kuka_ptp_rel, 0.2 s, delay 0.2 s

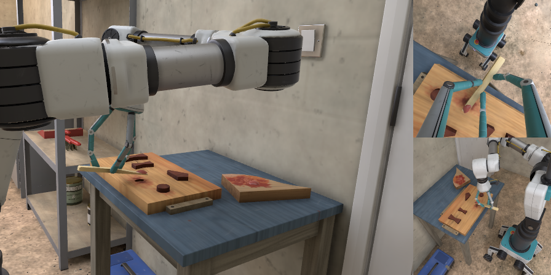R joints 109 14 -84 132 112 -86 23, 313 92 74, -22 -1 -98, -8 100 1, 34, tips 0 -5 199, 29 20 201, -25 17 200. Torso joints 202. Camera 18 -720 350, 56 80 -22, 82 -56 6

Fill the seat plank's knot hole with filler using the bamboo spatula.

PTP_REL {A1 -1.30, A2 -0.03, A3 -1.66, A4 0.37, A5 -2.24, A6 0.70, A7 0.04}
GRIP(33.5)
